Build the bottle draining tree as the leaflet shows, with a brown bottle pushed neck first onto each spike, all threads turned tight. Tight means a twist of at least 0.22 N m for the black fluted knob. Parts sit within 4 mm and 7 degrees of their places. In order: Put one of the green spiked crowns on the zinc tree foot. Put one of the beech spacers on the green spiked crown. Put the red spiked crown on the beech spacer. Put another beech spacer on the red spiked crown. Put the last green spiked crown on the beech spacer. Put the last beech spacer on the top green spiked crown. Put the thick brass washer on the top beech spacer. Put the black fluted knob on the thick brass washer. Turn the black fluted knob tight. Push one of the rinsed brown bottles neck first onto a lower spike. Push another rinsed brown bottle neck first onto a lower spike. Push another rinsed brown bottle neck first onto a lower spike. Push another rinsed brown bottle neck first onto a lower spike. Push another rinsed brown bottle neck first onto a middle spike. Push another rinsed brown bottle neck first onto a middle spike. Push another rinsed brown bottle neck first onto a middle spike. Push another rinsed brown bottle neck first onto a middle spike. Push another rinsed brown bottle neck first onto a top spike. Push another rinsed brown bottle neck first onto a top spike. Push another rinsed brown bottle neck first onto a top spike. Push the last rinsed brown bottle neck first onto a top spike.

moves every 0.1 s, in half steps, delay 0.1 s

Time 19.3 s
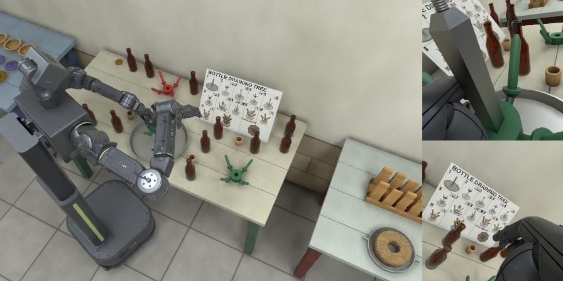C557 R469825483500600500570500572081t513490603i518589604m503590605r489590602l476588586e445794392 L421902528515591461407499463052t512492605i520428605m506427605r491464547l482465543e325850567

L497588499
L497566499t504463490
L497546499
L497528499
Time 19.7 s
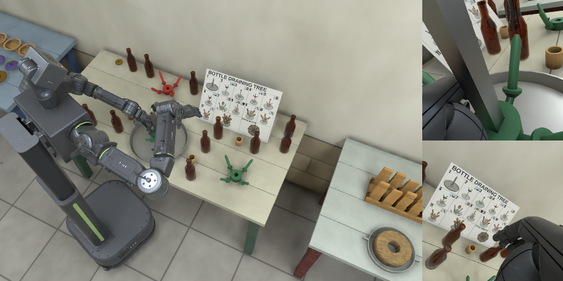C557 R469825483500600500570500572081t513490603i518589604m503590605r489590602l476588586e445794392 L421916528515591461407499463052t513492605i520428605m506427605r491464547l482465543e325855561

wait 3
Lt503471494i498515499m500515498
L499500498t501490499i499505500m500505500
Lt500501500i500499500m500499500
L499498498t500501500i500499500m500499500
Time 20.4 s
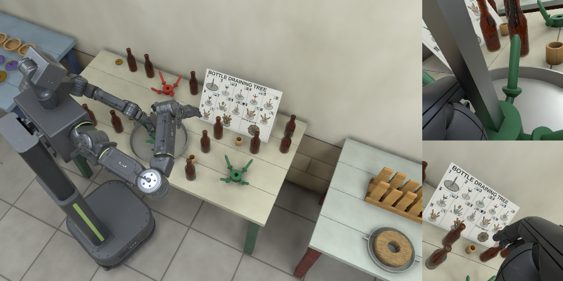C557 R469825483500600500570500572081t513490603i518589604m503590605r489590602l476588586e445794392 L421918528515591461407499463053t513493604i520427605m506426605r491464547l482465543e325856560

Lt500502500i500498500m500498500
L497494499i500498500m500498500
L497480499t500506500i500495500m500495500r500501501l500500501
L497462502t500511499i500490500m500490500
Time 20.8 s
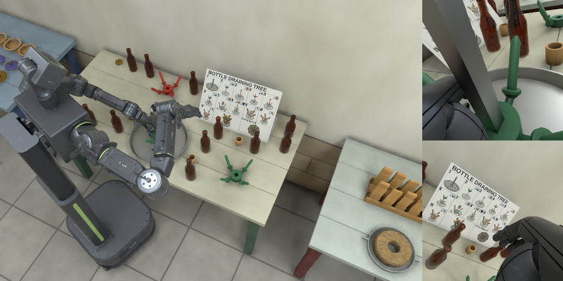C557 R469825483500600500570500572081t513490603i518589604m503590605r489590602l476588586e445794392 L421918527515591461407499463058t513495604i520424605m505424605r491464547l482465543e325856560

L492442514t500514499i500490500m500487500r500502505l500502504
L487426525t500512499r500501503l500501503e485462545
L478418537i500495499r500501503l501502505
L467420545r500500504
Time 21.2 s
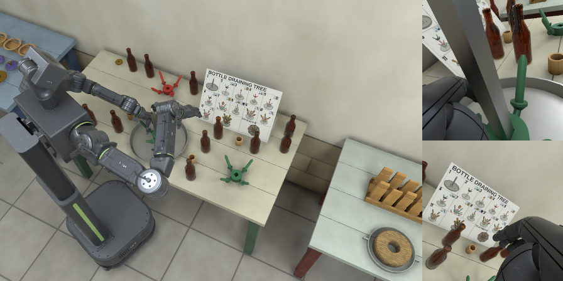C557 R469825483500600500570500572081t513490603i518589604m503590605r489590602l476588586e445794392 L420908530515591461407500463081t513510603i520414605m506411605r491466551l481466546e323853564

L448428542497498499500l501501503
L431436541494496499500r500500503
L417448548493496497500l500500501
L407460563493498497500r500500501
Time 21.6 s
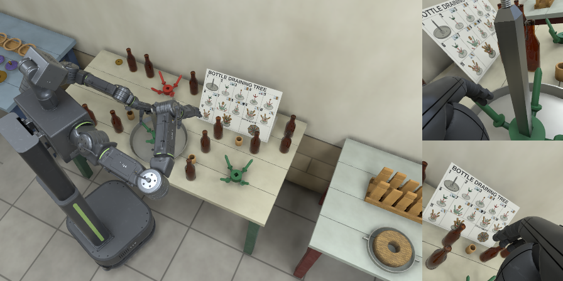C557 R469825483500600500570500572081t513490603i518589604m503590605r489590602l476588586e445794392 L412896537516590460408500461081t513511603i520411604m506410605r491466554l482467549e315846572

L401480583495500496500e395436535
L400500596e398430529
L398526601502500499500t499499500e406436519
L401548598503498501500
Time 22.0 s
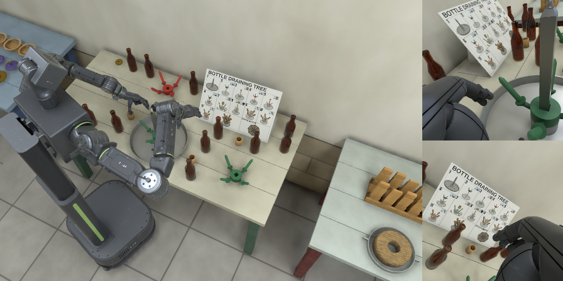C557 R469825483500600500570500572081t513490603i518589604m503590605r489590602l476588586e445794392 L396893550518589458408501461081t513511603i520411604m506410605r491466555l482467550e298837578

L409562585504498502500
L423564569504498502500
L442556551504498502500
L460542534
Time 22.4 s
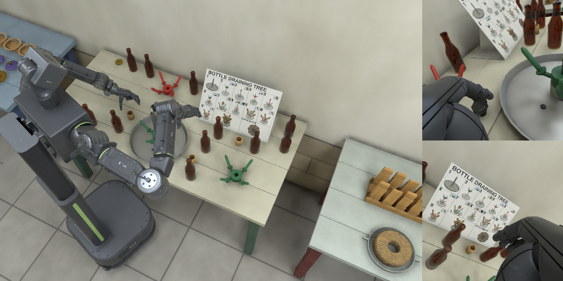C557 R469825483500600500570500572081t513490603i518589604m503590605r489590602l476588586e445794392 L382902564518590460408501460081t512510603i520411604m506410605r491466555l482467550e287830579

L476526518
hold
L494506501501500502500
hold
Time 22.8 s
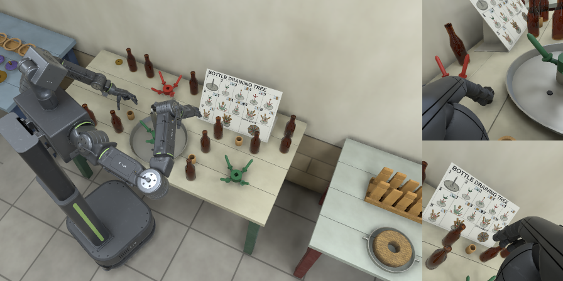C557 R469825483500600500570500572081t513490603i518589604m503590605r489590602l476588586e445794392 L378906567518590461409501459081t512510603i520411604m506410605r491466555l482467550e285829578

hold
L500500500
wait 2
L499528498t500489501i500505501m500506500
L499554498t500485501i500511501m500511500
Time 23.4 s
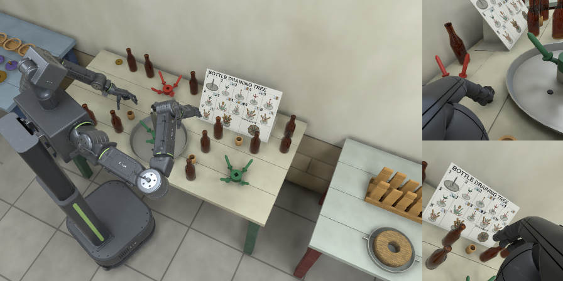C557 R469825483500600500570500572081t513490603i518589604m503590605r489590602l476588586e445794392 L378906568517591461409500459081t512510603i520411604m506410605r491466555l482467550e285829578

L500578500t500491501i500513501m500512500
L500584500t500493500i500510500m500511500
L500578500t501489500i500503500m500504500
L498564501t500497500
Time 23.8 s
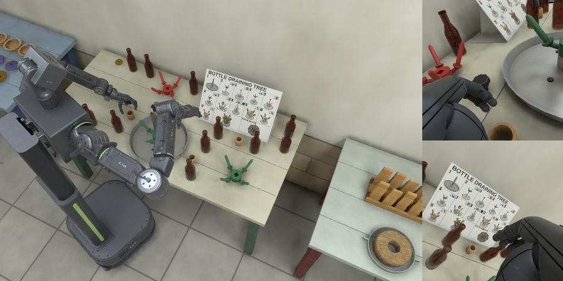C557 R469825483500600500570500572081t513490603i518589604m503590605r489590602l476588586e445794392 L379918567517591461409500460060t512497604i520425605m505424605r491466555l482467550e289834577

L497546499t500495500i500502500m500503500
L497530499t500503500i500502500m500502500
hold
Lt500503500
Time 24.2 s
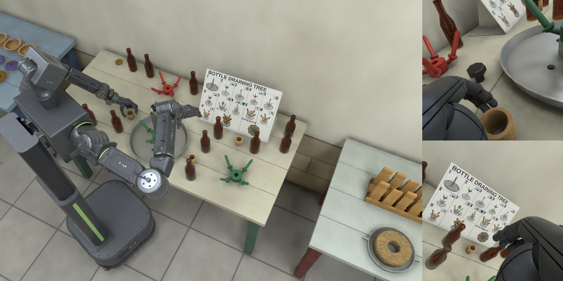C557 R469825483500600500570500572081t513490603i518589604m503590605r489590602l476588586e445794392 L378925567517591461409500460054t513493604i520426605m505426605r491466555l482467550e293838576

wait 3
L500502500t500497500i500502500m500503500
L500504500t500491500i500508500m500508500
Lt500487500i500511500m500512500
Lt500488500i500511500m500512500
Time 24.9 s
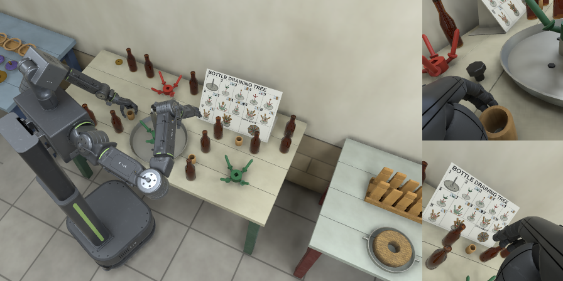C557 R469825483500600500570500572081t513490603i518589604m503590605r489590602l476588586e445794392 L378926567517591461409500460047t513490604i520431606m505431605r491466555l482467550e294838576

Lt500490500i500512500m500512500
Lt500501500i500503500m500501500
Lt500494499i500501499m500503498r500500499l500500499
Lt501485496i499503498m500505497r500500498l501500498
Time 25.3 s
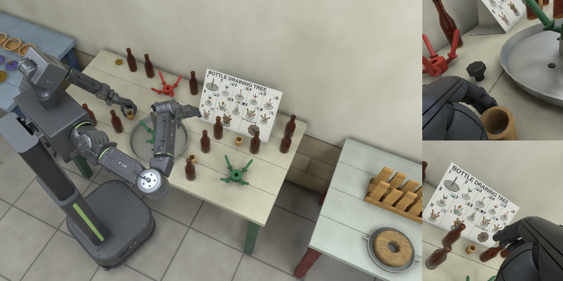C557 R469825483500600500570500572081t513490603i518589604m503590605r489590602l476588586e445794392 L379926568517591461409500460035t513486605i520439606m506438606r491466555l482467550e294838576

Lt501481495i499506498m499507497
Lt501483496r500500498l501499498
Lt501483496i499510498m499510497r500500498l501500498
Lr500500498
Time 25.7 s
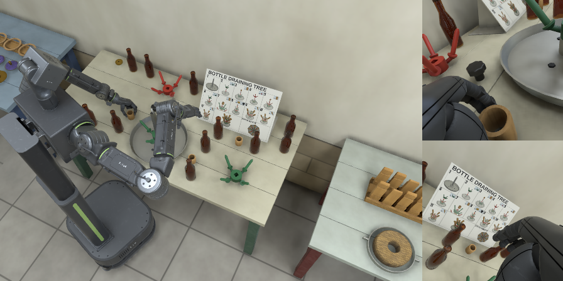C557 R469825483500600500570500572081t513490603i518589604m503590605r489590602l476588586e445794392 L379926568517591461409500459032t513482604i519438605m505437605r491466553l482467548e294838576

L499490498r500500498l500500498
L499470498r500500498l500500498
L501444497
L506418494501498502500r500500498l500500498
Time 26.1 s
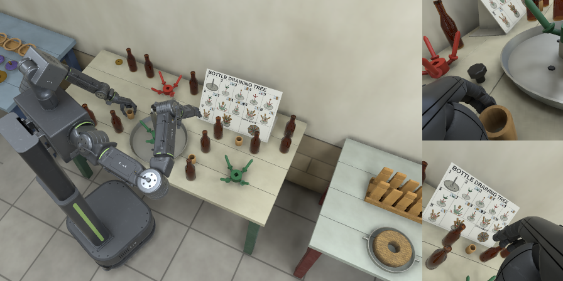C557 R469825483500600500570500572081t513490603i518589604m503590605r489590602l476588586e445794392 L379923567517591461409500459032t513483604i519438605m505438605r492466550l482467545e293838576

L515394483e464468506
L529376470505496504500e474470507
L538366459508496505500r500499498l500499499e490472511
L547362454508494505500
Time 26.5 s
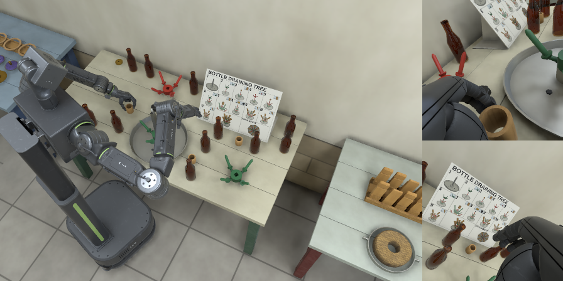C557 R469825483500600500570500572081t513490603i518589604m503590605r489590602l476588586e445794392 L382906565516592463409499458032t513483604i519438605m505438605r492466549l482467544e287833577

L550360452508496505500
L553360448508496505500
L553362441509500506500
L555366433510506505500
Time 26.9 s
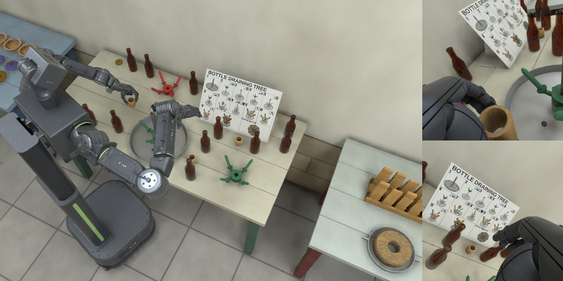C557 R469825483500600500570500572081t513490603i518589604m503590605r489590602l476588586e445794392 L390883557514594468411499455032t513483604i519439605m505438605r492465547l482466543e289830579

L557372424509514504500e595476523
L561380417508520502500e610470521
L570390416504528500500t500483496i500509499m500510498r500499499l500499500
L583402415496536498500
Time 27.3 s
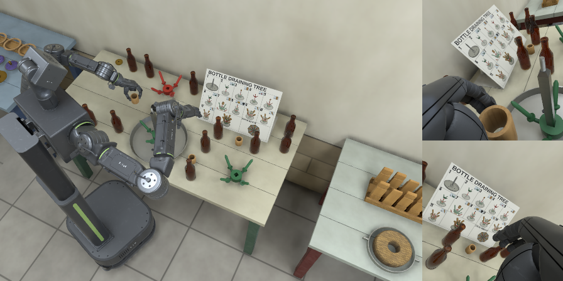C557 R469825483500600500570500572081t513490603i518589604m503590605r489590602l476588586e445794392 L400862545510596472408499462032t513483604i519439605m505438605r492465547l482466543e304827583

L592420424488540496500
L591440434482540495500
L579464448481534493500
L559490463484526493500
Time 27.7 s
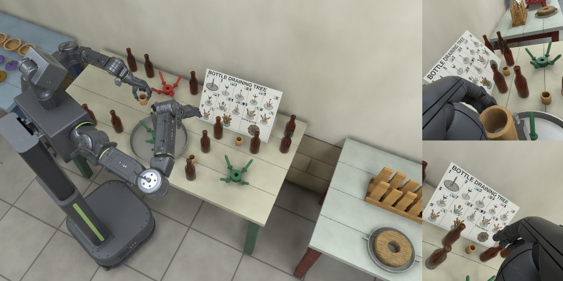C557 R469825483500600500570500572081t513490603i518589604m503590605r489590602l476588586e445794392 L414849532505594465402499483032t512483604i520439606m505438606r492464547l482465543e323823583

L538512478488518496500
L520528487
L508528495496504498500
L502520499
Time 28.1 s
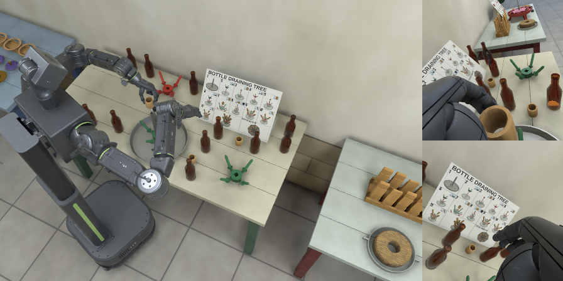C557 R469825483500600500570500572081t513490603i518589604m503590605r489590602l476588586e445794392 L421850528502591459400499493032t512483604i520439606m505438606r492464547l482465543e331825580

hold
hold
L497502499
hold
L497502499
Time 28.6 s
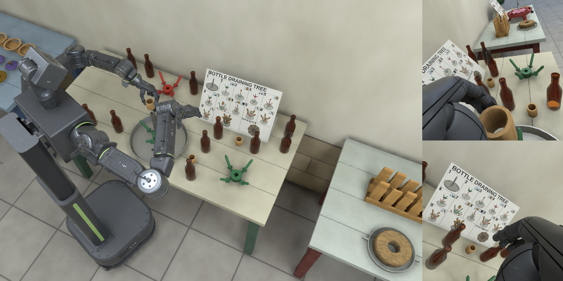C557 R469825483500600500570500572081t513490603i518589604m503590605r489590602l476588586e445794392 L421852528503591458400500493032t512483604i520439606m505438606r492464547l482465543e331826579

L499506498
L500510500
L500514500501500502500
L499516498
L497516499
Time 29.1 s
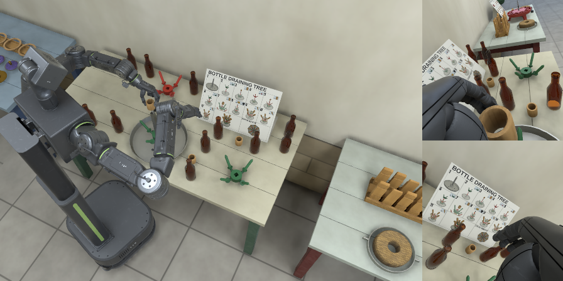C557 R469825483500600500570500572081t513490603i518589604m503590605r489590602l476588586e445794392 L422853528503591459400500493032t512483604i520439606m505438606r492464547l482465543e331827579

L497516499
L497516499
L497516499
L497516499
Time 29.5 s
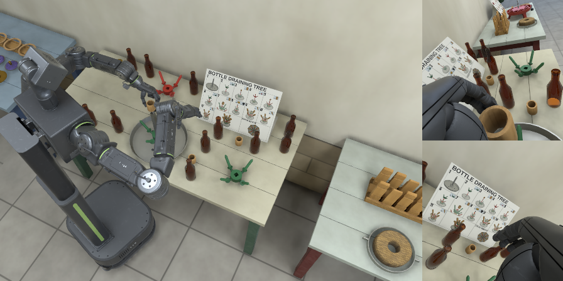C557 R469825483500600500570500572081t513490603i518589604m503590605r489590602l476588586e445794392 L422855528502591459400499493032t512483604i520439606m505438606r492464547l482465543e331828579

L497516499
L497516499
L497516499
L497516499
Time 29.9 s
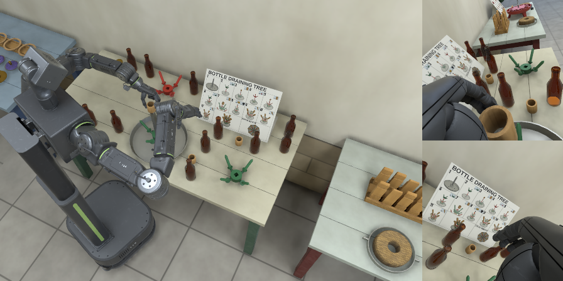C557 R469825483500600500570500572081t513490603i518589604m503590605r489590602l476588586e445794392 L422858528502591459400499493032t512483604i520439606m505438606r492464547l482465543e330829578

L497516499
L497516499
L497516499
L497516499
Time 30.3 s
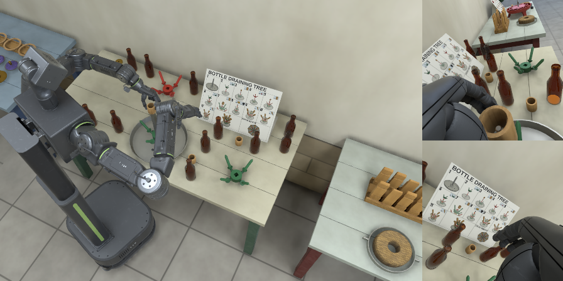C557 R469825483500600500570500572081t513490603i518589604m503590605r489590602l476588586e445794392 L422860528502591459400499493032t512483604i520439606m505438606r492464547l482465543e330830578

L497516499t502483496i498509498m500510497
L498516501
L498516501
hold
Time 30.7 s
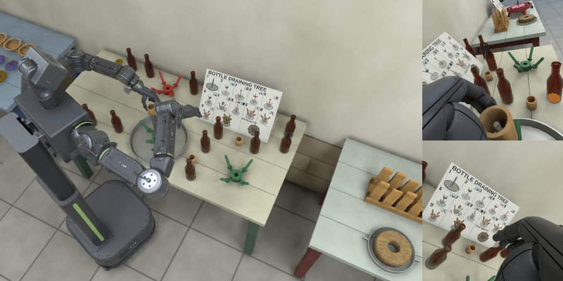C557 R469825483500600500570500572081t513490603i518589604m503590605r489590602l476588586e445794392 L422863528502591459400499493032t512483604i519439605m505438606r492464547l482465543e330831578

hold
hold
hold
L499524498e499502498
L499550498
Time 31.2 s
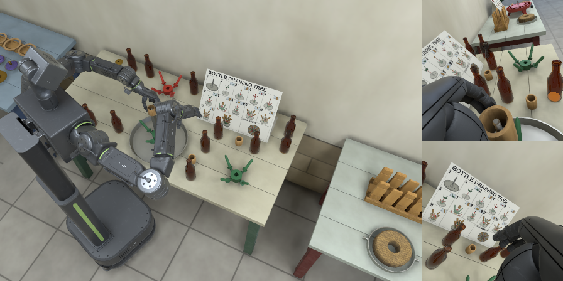C557 R469825483500600500570500572081t513490603i518589604m503590605r489590602l476588586e445794392 L422864528502591459400499493032t513483604i519439605m505438606r492464547l482465543e329832577

L497580499
L497600499
L497614499
L497618499
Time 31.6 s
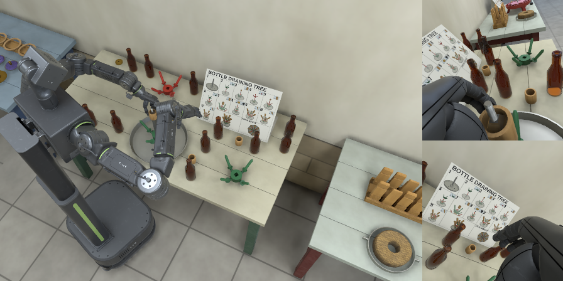C557 R469825483500600500570500572081t513490603i518589604m503590605r489590602l476588586e445794392 L422875528502591459400499493032t513483604i519439605m505438606r492464547l482465543e329836575

L497620499
L497618499
L497610499e503536475
L496596500e504528476
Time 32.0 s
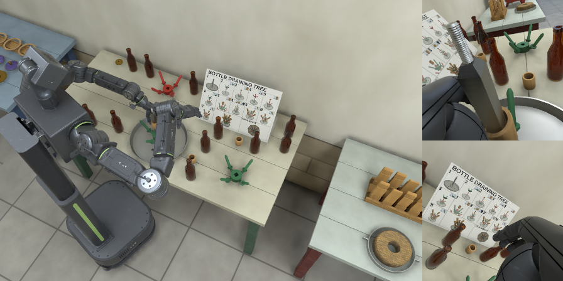C557 R469825483500600500570500572081t513490603i518589604m503590605r489590602l476588586e445794392 L422894528502591458400499493032t513483604i519439605m505438606r492464547l482465543e328844570

L497572499
L497550499
L497530499
Lt500483496i500509498
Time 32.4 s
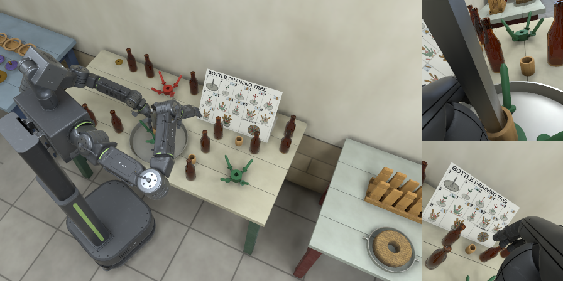C557 R469825483500600500570500572081t513490603i518589604m503590605r489590602l476588586e445794392 L422907528502591459400499493032t513483604i519439605m505438606r492464547l482465543e329848567

hold
hold
L497502499t500487498i500506499m500507498
L497500499t500495500i500502500m500502500
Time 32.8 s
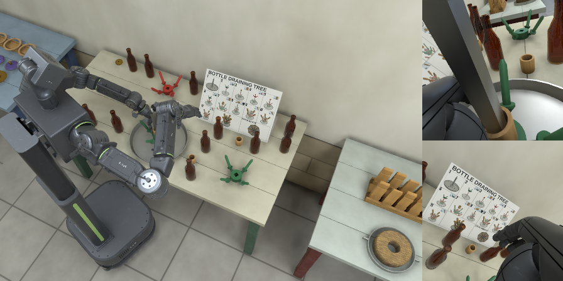C557 R469825483500600500570500572081t513490603i518589604m503590605r489590602l476588586e445794392 L422909528502591459400500493032t513483604i520439605m506438605r492464547l482465543e329849566

Lt500501500i500499500m500499500
L497498499i499498500
Lt500501500i499498500m500498500
L498494501t500502500i500497500m500498500
L498482501t500505500i500494500m500494500r500501501l500500501
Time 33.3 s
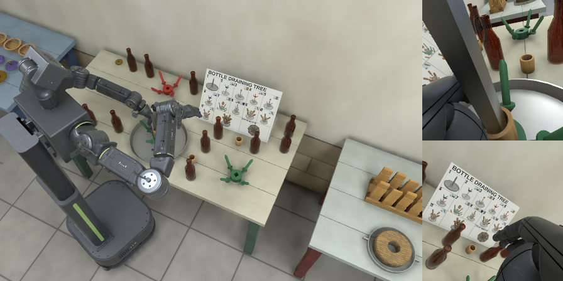C557 R469825483500600500570500572081t513490603i518589604m503590605r489590602l476588586e445794392 L422908528502591459400499493036t512486604i519437605m506437606r492464547l482465543e329848567

L498466501t500510500i500489500m500489500r500502503l500501503
L497452511t500515500i500485500m500485500r500501505l500501502
L496446524t500517500i500483500m500483500r500501504l501502504
L489450550499496498500t500516499i500484499m500484500l500500503
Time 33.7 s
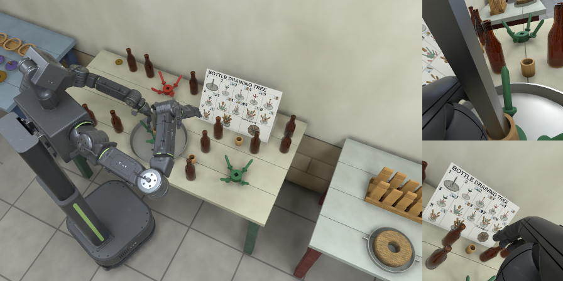C557 R469825483500600500570500572081t513490603i518589604m503590605r489590602l476588586e445794392 L422904529502591459400499493055t512494605i519427606m506426606r492466549l481466545e328847568

L479458572499488498500r500499503
L461466595498472497500i500496499r500499503l500500502
L444472611500456496500
L434486624500438496500r500501502l501501502
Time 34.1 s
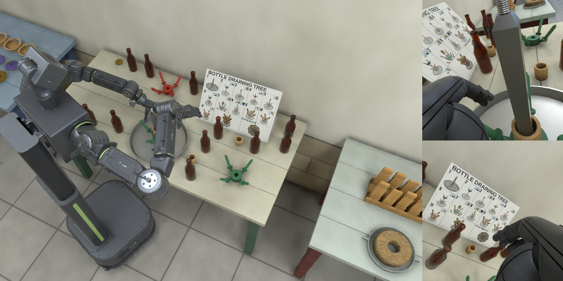C557 R469825483500600500570500572081t513490603i518589604m503590605r489590602l476588586e445794392 L419896539506591459401500487081t512509603i519412605m506411606r492465553l481466548e322843573

L430500633501426494500
L436520639501414494500e408522485
L443534639502408496500
L452540641502406499500
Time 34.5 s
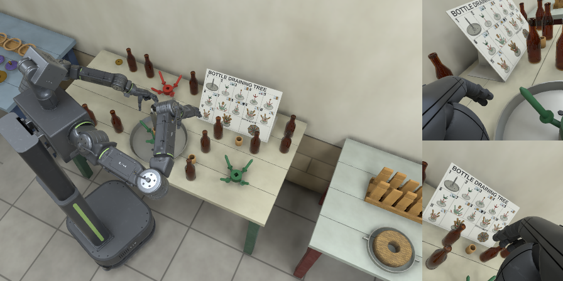C557 R469825483500600500570500572081t513490603i518589604m503590605r489590602l476588586e445794392 L409895560523591464413503451081t512510603i520411604m506410606r492466555l482467550e305844574

L456542641500408500500
L464536631498416501500
L469530616497426502500
L478522589497444502500
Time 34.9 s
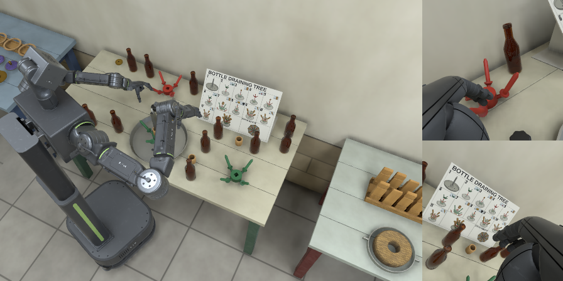C557 R469825483500600500570500572081t513490603i518589604m503590605r489590602l476588586e445794392 L403901584538590479448502415081t512510603i520411604m506410606r492466555l482467550e299850569

L484516562498462504500
L491510534499478503500
hold
hold
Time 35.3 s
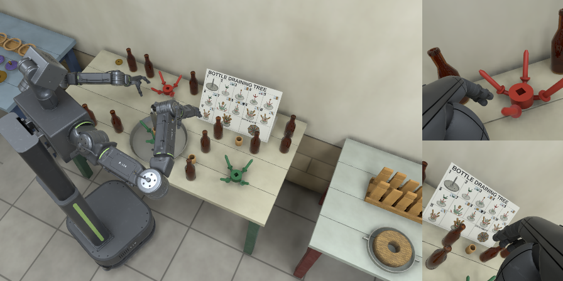C557 R469825483500600500570500572081t513490603i518589604m503590605r489590602l476588586e445794392 L400903596540591488472500404081t512510603i520411604m506410606r492466555l482467550e301852567

hold
L500502500
hold
B503499500
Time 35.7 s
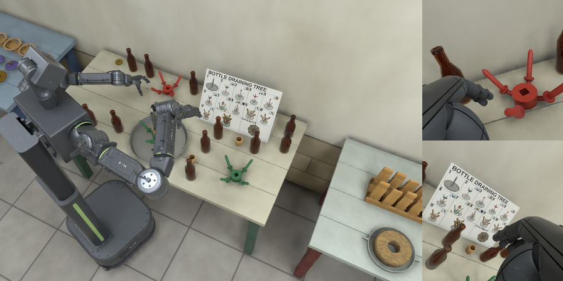C557 R469825483500600500570500572081t513490603i518589604m503590605r489590602l476588586e445794392 L400904597540591489473500404081t512510603i520411604m506410606r492466555l482467550e302852567

B513497500
B526494500
B537491500
B544489500
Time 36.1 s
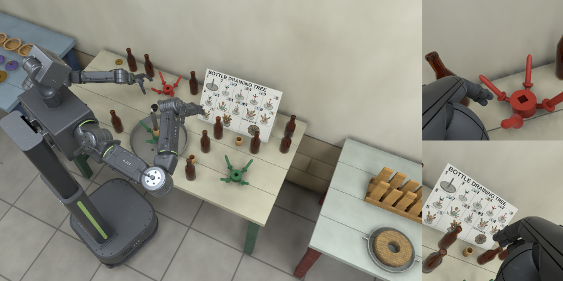C557 R475824486500600500570500572081t513490603i518589604m503590605r489590602l476588586e450794395 L406903601541591489473500404081t512510603i520411604m506410606r492466555l482467550e307852570

B548489500
B546489500
B540490500
B530493500
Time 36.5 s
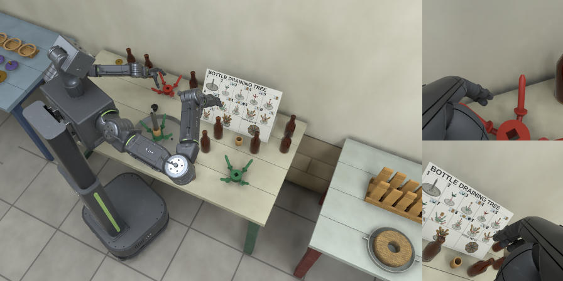C557 R493825498500600500570500572081t513490603i518589604m503590605r489590602l476588586e467794406 L424904612540591488473500404081t512510603i520411604m506410606r492466555l482467550e324852580

B518496500
hold
hold
hold
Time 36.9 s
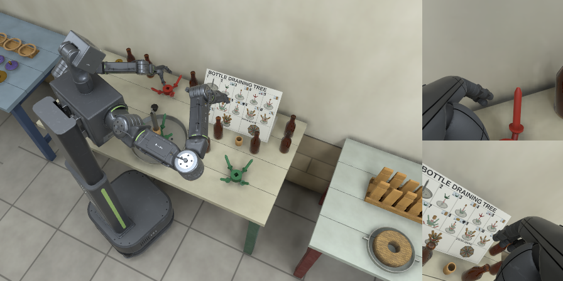C557 R499825502500600500570500572081t513490603i518589604m503590605r489590602l476588586e474795410 L429904615540591489473500404081t512510603i520411604m506410606r492466555l482467550e331852585

hold
hold
hold
hold
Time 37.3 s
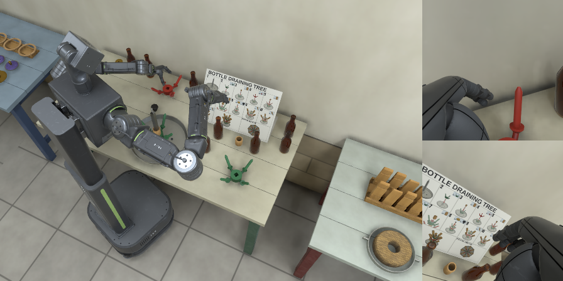C557 R499825502500600500570500572081t513490603i518589604m503590605r489590602l476588586e474794410 L429904616540591488473500404081t512510603i520411604m506410606r492466555l482467550e331852585

hold
hold
hold
hold
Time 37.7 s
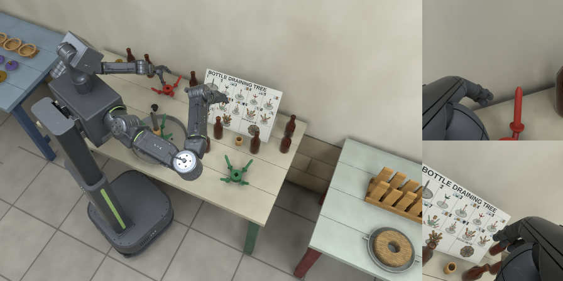C557 R498825501500600500570500572081t513490603i518589604m503590605r489590602l476588586e474794410 L429904615540591489473500404081t512510603i520411604m506410606r492466555l482467550e331852585

hold
L494532499t500495501i500502500m500502499
L493566500i500505501m500505499
L493596500i500505501
L493606500t500496501m500501500
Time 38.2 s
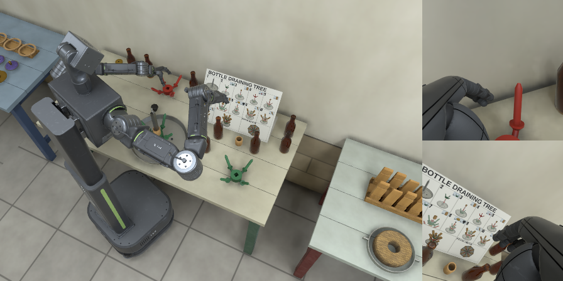C557 R498825501500600500570500572081t513490603i518589604m503590605r489590602l476588586e474794410 L429908615540591489473500404081t512507604i519413605m506413605r492466555l482467550e332854584

L493598500t500499500m500502500
L494582499502498499500
L496558498t500501500
L499536498
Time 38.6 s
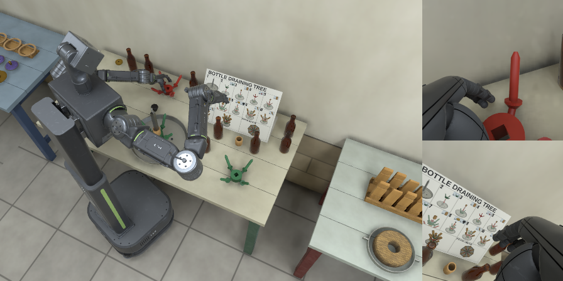C557 R498825501500600500570500572081t513490603i518589604m503590605r489590602l476588586e474794410 L428924616540591488473500404076t513504604i520416605m506416605r492466555l482467550e335859579

hold
L497508499
Le500494507
hold
